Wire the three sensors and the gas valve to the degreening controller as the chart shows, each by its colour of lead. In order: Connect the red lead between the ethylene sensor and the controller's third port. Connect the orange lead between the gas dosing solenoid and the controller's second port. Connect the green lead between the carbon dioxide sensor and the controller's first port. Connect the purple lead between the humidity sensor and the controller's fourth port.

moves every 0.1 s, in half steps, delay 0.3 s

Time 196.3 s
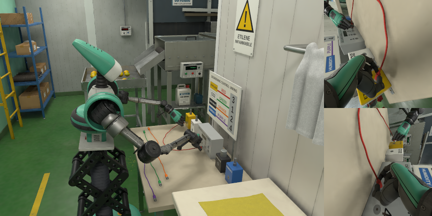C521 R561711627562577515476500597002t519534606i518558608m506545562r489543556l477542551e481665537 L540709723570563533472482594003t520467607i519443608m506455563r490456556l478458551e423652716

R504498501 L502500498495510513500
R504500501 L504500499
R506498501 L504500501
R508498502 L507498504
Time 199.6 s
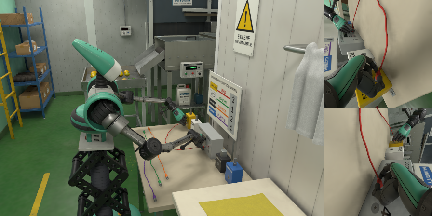C521 R565711628562577516475500597002t520536604i519559607m506545562r490543556l478542551e483664541 L544709724566571526481482597004t522467606i519442608m506455563r490456556l478458551e433651713

R500496498t499493501i499507499m500499502r500499502l500499502 L498496500498500498500t499507501i499493500m500501502r500501502l500501501
R491482494t498490503i498509500m500499506r500498504l501497504 L488484498495500493500t497508501i499492500m500501506r500502503l500502504
R478464487500504502500t498494502i498509500r500499503l501498507 L474470499491498486500t497504500m500502507r500502507l501503504
R456452475500512500500i499503501m500500506r500499506l501499504 L452456496489490483500t497501500m500501507r500501503l501501505
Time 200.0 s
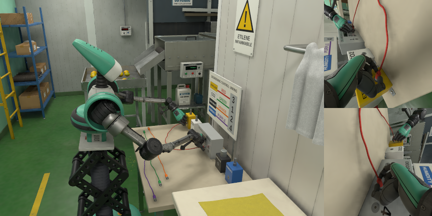C521 R565711628562577516475500597007t520531604i518562607m506545563r490543556l478541551e483664541 L544709724566570526481483597009t522471606i518438608m506455563r490457556l478458551e433651713

R441452461498524500500t499501500m500500506l500500502 L436452493491478484500t498499499m500500506r500500502e394470550
R438462456498536498500r500499505l500500502 L433462490495464487500r500500502l500500503e396448550
R444472456498544498500i500499500m500499504 L439474489496454489500
R455484462498542498500 L451486490495458493500l500501502
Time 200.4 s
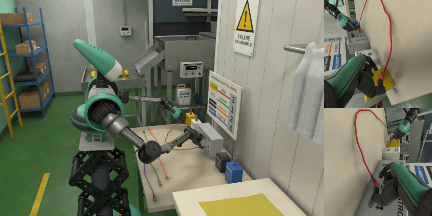C521 R558703623563577510483500599016t518525606i517569608m506544570r490541562l479539557e480665531 L536701723571565527472490595015t518475607i517432608m506457572r490458561l479460556e417649720

R466490466498534498500r500500501l501500502 L461490490495468495500r500500502
R472494470498528498500 L465494491497474495500l501500501e466482505
R472494470498526500500 L468496489497476495500e464504499
R466494466498528500500 L463496490496474497500r500501501
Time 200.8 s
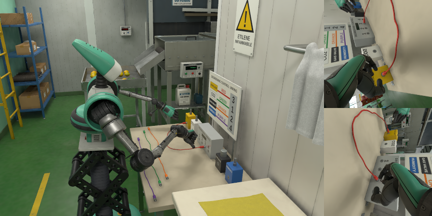C521 R548698614565576493511501599015t517526606i517568608m506543574r490540565l478539559e472670523 L525697721564562545446494584016t518475606i517432608m506457574r490459564l478461559e404637726

R458496457496534497500 L455498493498466498500
R452496447496540497500 L446496493499458496500r500501501
R442500435496546497500 L437500491499452496500e447540479
R434504423496552497500 L428504491496446497500
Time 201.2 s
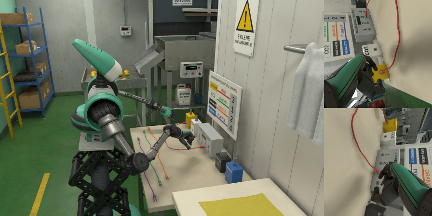C521 R542697606562575479531501595014t517526606i517568608m506543574r490540566l479539560e465674521 L517697720556562555431497572016t517475606i517432608m506457574r490459565l479461559e396639725

R430510412497556495500 L422510492496442497500
R431514408497558495500 L420516492496440499500
R433520411495558497500 L420520492496438499500
R436524413495558497500 L424524492496438501500
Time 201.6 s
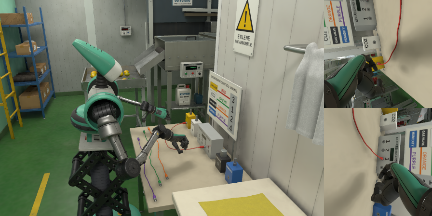C521 R529698590553574458561500579014t517526606i517568608m506543574r490540566l479539560e453678516 L502697719535563570410501544016t517475606i517432608m506457574r490460566l479461559e385649719

R439528418495556497500 L430530494494442501500
R446530425496554497500 L438532493494444501500
R454530437496548499500 L446534493493452503500
R461530451496536499500 L456532495493462503500
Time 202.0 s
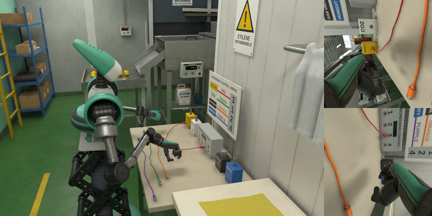C521 R516703571534572440587499549014t517526606i517568608m506543574r490540566l479539560e441680513 L485702718504566575400503503016t517475606i517432608m506457574r490460566l479461559e378663707

R468528465496524499500 L466530495493476503500
R478526479498512502500 L476526495493488503500
R486518489498506502500 L486516497495494503500
L494508499
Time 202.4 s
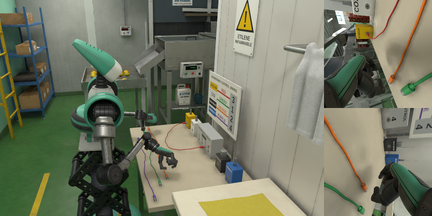C521 R507708560518571432597498524014t517526606i517568608m506543574r490540566l479539560e433681512 L475708717484569570403502476016t517475606i517432608m506457574r490460566l479461559e377670699

R498502500500500500500
hold
Li500501499
R498506502t500501500i500498500 L496506501500502500500t500499500i500502499
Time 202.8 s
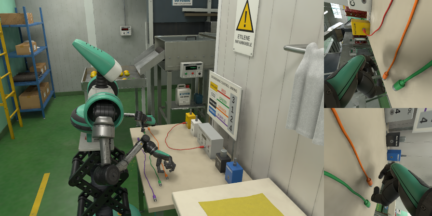C521 R505711558516571431598499522014t517526606i517568608m506543574r490540566l479539560e432681512 L473711716481571568404500473016t517475606i517432608m506457574r490460566l479461559e376671697

R493516505500496502500t500505499i501495499m500500498r500500498l500500498 L489516502500506500500t500495499i501505498m500500499r500500499l500500499e486484509
R493526505t500502499i500498499m500501500r501500500l500500499 L489524502500506500500t500498500i500501500m500500501r500500501l500500501
R495530503t500505498i501495498m500500498r500500498l500501498 L494528501t500495499i501504499m500500498r500500498l500500499
R498528502t500498501i500502501m500500501r500500501l500500501 L498526500t500501501i500498501m500500501r500500501l500500501
R500522500m500500501 L500520500
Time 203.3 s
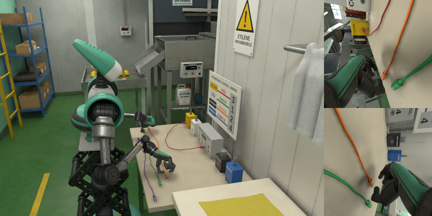C521 R504713559517571432597500524011t517528606i518565607m506543573r490540565l479539559e431681511 L472713717483571569403500476012t518472606i518435607m506457573r490460565l479461559e374669699

R500514498 L500512500i499498501r500500501
Rr500500501
hold
L500502500
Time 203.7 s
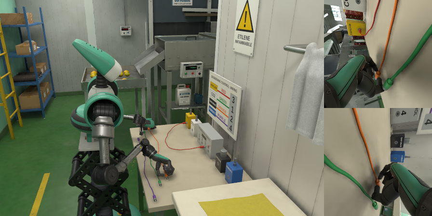C521 R504718559517571431597500524012t517528606i518566608m506543574r490540566l478539559e430681512 L471718717483571569403500476012t517472606i518434607m506457574r490460566l479461560e374670697

Ri499500500
Rt500505500i500495500 L500502498t501495500i501505500
R502500500 L503500496
hold
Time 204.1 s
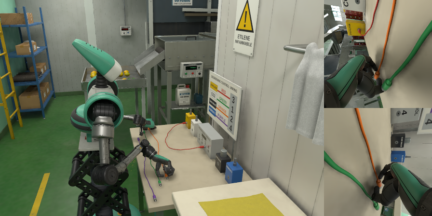C521 R504718559517571432597499524012t517528606i518566608m506543574r490540566l478539559e430681512 L471718717483571569403500476012t517472606i517434608m506457574r490460566l478461560e374670697

Ri501495500 Lt500498500i500505500
Ri500495500 Li500505500
R500500500t500501500 Lt500499500
Rt500498500i500499500 Lt501498498i501504498l500500499
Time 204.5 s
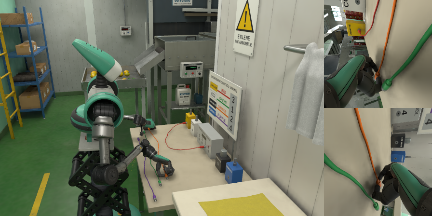C521 R504718559517571432597500524005t517532606i518562608m506543574r490540566l478539559e430681512 L472718716483571569403500476005t517467606i518438608m506457574r490460566l478461560e375670697

Rt502508495i502492495m500500498r500500498l501500499 Lt502488493i503512493m500500497r500500497l501500498
R504488501498500502500t502517490i503484489m500500497r500500497l501500497 L502490500502502500500t503480488i504519487l501500497
R510468502495500505500t503523486i504480486m500500497 L508470500504502501500t503479487i504520486m500500497r500500497
R525442505492500509500t502518491i503484490m500500497r500500497 L527442499508500502500t502479488i502520487m500500497r500500497l501500497
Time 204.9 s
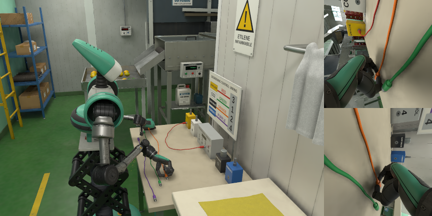C521 R504718559517571432597500524004t517532606i518559607m506543574r490540566l479539559e430681512 L472718716483571569403500476003t518467606i519441607m506457574r490460565l478461559e375670697

R545420511490500510500t502514493i501486492m500500497r500500497l501501497 L548418496508500502500t502483491i503517490m500500497r500500497
R562412515490490508500t501510495i501489495m500500497 L566410487506508501500t501487494i502513493m500500497r500500497l501499498e564512515
R572416517493478505500m500500497r500500497 L576414479504522501500t500489494i502511494m500500497r500500497l500500498
R572428515495464503500t500512494i502488494m500500497r500500497l500500498 L578428469504536501500m500500497l500500498
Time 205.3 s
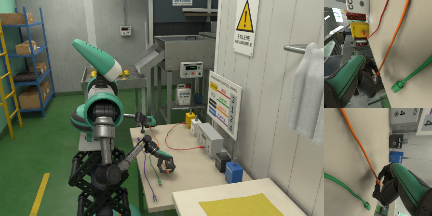C521 R509708560514568428597505524003t518534606i518559608m506544570r490540562l479539556e436683516 L476707716483568572403500477003t518466606i518441608m506457569r490460561l479461556e379671698

R567440512498454502500t501514492i503486492m500500497l500500498 L573440462502548500500t501488493i503512493m500500497r500499497l500500498
R563452511500450500500t501517490i503484490m500500497r500501497l500500498e534468456 L571452453500554500500t501485492i503514491m500500497l500499498
R561460511502448498500t502519488i504482488l500501498 L573460444498554500500t502483490i503516489
R561466511502448500500t502521486i504480486m500501498 L575468434498554500500t502482489i501518487m500499498r499499499l500499499
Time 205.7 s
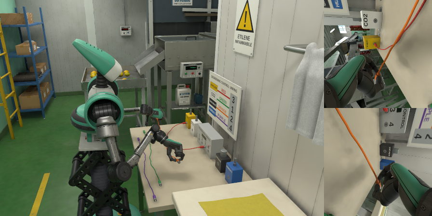C521 R524693564528565430589510544003t518533607i518559608m506544566r490540559l479540553e447680517 L493692711499566575400500499003t518466606i519441608m506457566r490460559l479461553e391671704

R561474511502446500500t503523485i504479484r499501499 L575472426498556500500t503479487i503520485l500499499
R559480512504446499500l500501499 L574480417496556499500t503477485i505522484m500499499r500499499
R555488509506448499500r499502499 L574488411496556499500r500499499l500499499
R551494509506448499500 L571496402496556501500r500498499
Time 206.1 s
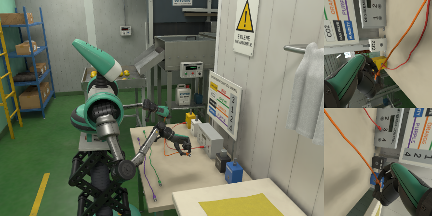C521 R537685567551565444567510573003t518534606i519559608m506544563r490541557l479541551e453673508 L509685698527566570407499537003t518466606i519441608m506456563r490459557l478459552e399668708

R550502506506448501500 L568502398496554501500i505522483
R545510507508446502500 L567510395496554501500
R542516505508446502500 L563518395496556501500
R540524504507448504500 L560524396495556503500
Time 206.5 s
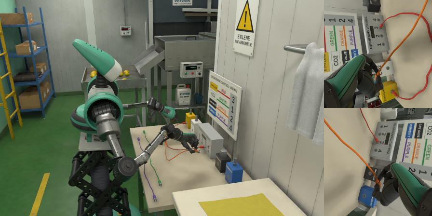C521 R548683570568566468536508593003t519534607i518559608m506545563r490543556l478542551e456664499 L525683678550567554427499569003t518466606i518441608m506455563r490457556l478458551e412668707

R538530502507450504500 L558530400495554503500
R536534501507454504500 L554536407495548503500
R535538501507462504500 L550540416497540504500
R532538505507474504500 L545540432498528502500
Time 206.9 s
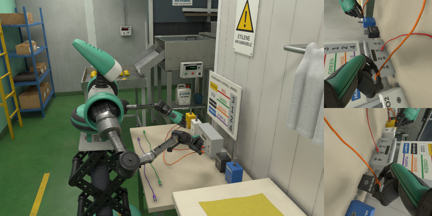C521 R557688573573568496500505600003t519534607i518559608m506545563r490543556l478542550e462655495 L539688656566569531458499591003t518466607i518441608m506455563r490457556l478458551e427666704

R527538508505484503500 L538540447498518502500
R521534506504492503500t501519488i504482488m500501499 L528534465
R515526505t500515491i503486491m500501498r500501498l500501499 L521526478498504502500
R508516502t499511494i502490494 L512516490
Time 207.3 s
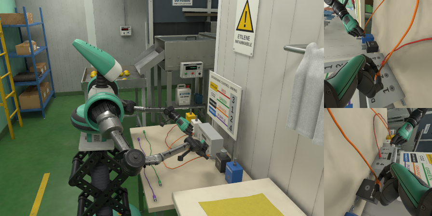C521 R564695575570570514480501598003t519534607i518559608m506545563r490543556l478542550e466657500 L549695641569570516478500598003t518466607i518441608m506455563r490457556l478458551e439666696

Rr500501499 Lt502481488i504519487m500499499
Rm500500501l500500501 L498502498t502485491i503515490m500499498r500499498l500499499
Lt501490494i502511493r500499499
R500500500
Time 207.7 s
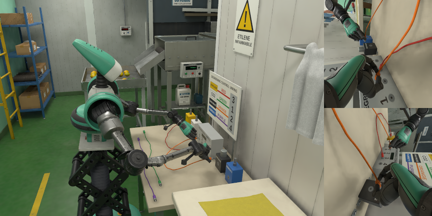C521 R566699575570570515479500598004t518534607i518559608m506546561r490543554l478543549e468659503 L552699638569571514480500598003t518466607i518441608m506455563r490457556l478458551e442666693

R502510500500500502500 L500510500m500500501l500500501
R504526501 L502526502500500502500
R506538501500500502500 L504538503
R510540502499498504500 L507540504500502502500
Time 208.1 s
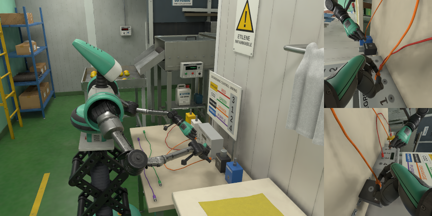C521 R566700575569570515479500598004t517534607i518559608m506546562r490544555l477543550e468659504 L552700638569571514480501598004t518466606i518441608m506454561r490456555l478457550e441667693

R514534503 L511534504498502502500
R520524504 L517522506
R520514504498500502500 L518512504
R518504504 L518506504r500501501l501501500
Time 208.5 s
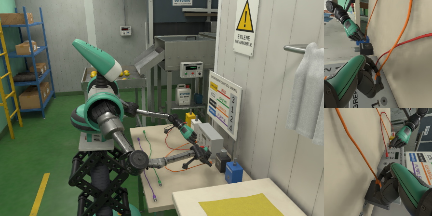C521 R568708576568572515478499598004t517534607i518559608m506546562r490544555l477543550e469662508 L553708639568572513481501598004t518467606i518441608m506454562r490456555l477457551e442667691

R512500502 L511502504
hold
hold
hold
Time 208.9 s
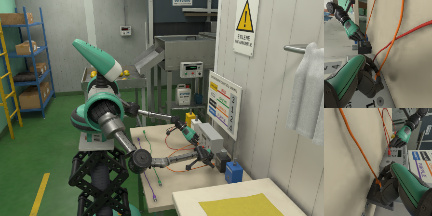C521 R572710577567573515478500598004t517534607i518559608m506546562r490544555l477543550e472662512 L557710640568572512481502598004t518467606i518441608m506454562r490457556l478458551e445667689

hold
R502500500 L504498499500502502500
R504500499 L507498497499504504500
R506500501 L509498498
R508498502 L508502502
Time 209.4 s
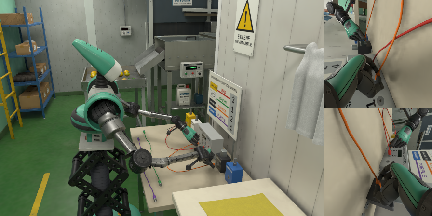C521 R572710577567573515478500598004t517534607i518559608m506546562r490544555l477543550e472662512 L557710640568573512481502598004t518467606i518441608m506454562r490457556l478458551e445667689

R510498502 L509500504
R510500502 L509498504t501488494i503512492
R508500502t501513493i503487492r500500501 Lt501486493i503514491
Rt501515491i503485490 Lt501483491i503516489
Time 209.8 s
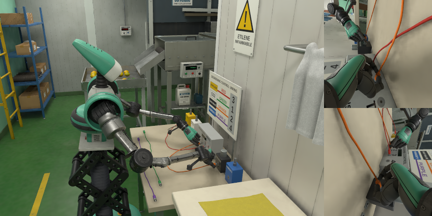C521 R573710577567573515478500598004t517534606i518559608m506546562r490544555l477543550e473662513 L558710640567574511483502598004t519467606i518441608m506454562r490457556l478458551e447666688

Rt501517490i503483489l501499500 L504500499t500481489i501518488
Rt502519488i501482487 Lt501479487i503520486
Rt503522487i503480486 Lt501476485i504521485
Rt503523485i504478484
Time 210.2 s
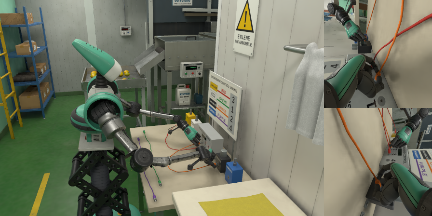C521 R574710577567573515478500598003t517534606i520559608m506546562r490544556l478542551e473662514 L559710640567573511483502598004t520467607i519442607m506454562r490457556l478458551e447665687

Rt503523485
hold
R508498500 L507500504
R512498500 L511498504
